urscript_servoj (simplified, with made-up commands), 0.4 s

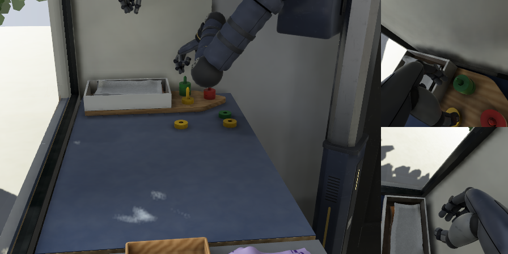R joints 93 -17 -84 49 57 -77 61, 623 195 1293, 0 0 -100, 99 13 0, 20, tips 15 29 124, 21 64 125, 4 65 125, -13 65 121, -28 66 109. L joints 30 20 -57 113 3 -94 63, 472 47 1061, 0 0 -100, -100 -7 0, 63, tips 15 -8 125, 23 -86 126, 6 -86 125, -9 -41 66, -21 -40 60. Torso joints 937. Base. Camera -416 1414 1544, 50 -77 -40, -84 -55 1
right: servoj([1.6296, -0.3033, -1.4678, 0.8534, 0.9935, -1.3412, 1.0701])
right: rq_move(202)
right: set_thumb([0.015, 0.029, 0.124])
right: set_index([0.021, 0.064, 0.125])
right: set_middle([0.004, 0.065, 0.125])
right: set_ring([-0.013, 0.065, 0.121])
right: set_little([-0.028, 0.066, 0.109])
left: servoj([0.5169, 0.3512, -1.0022, 1.9751, 0.0553, -1.6449, 1.1021])
left: rq_move(88)
left: set_thumb([0.015, -0.008, 0.125])
left: set_index([0.023, -0.086, 0.126])
left: set_middle([0.006, -0.086, 0.125])
left: set_ring([-0.009, -0.041, 0.066])
left: set_little([-0.021, -0.040, 0.060])
set_torso([0.937])
set_base([0.000, 0.000, 0.0000])

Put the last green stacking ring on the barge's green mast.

right: servoj([1.6305, -0.3037, -1.4678, 0.8543, 0.9933, -1.3423, 1.0708])
right: set_little([-0.027, 0.066, 0.109])
left: servoj([0.4053, 0.4254, -1.0353, 2.1530, -0.0273, -1.7215, 1.1668])
left: rq_move(87)
left: set_middle([0.006, -0.086, 0.126])
set_base([0.000, 0.000, -0.0002])
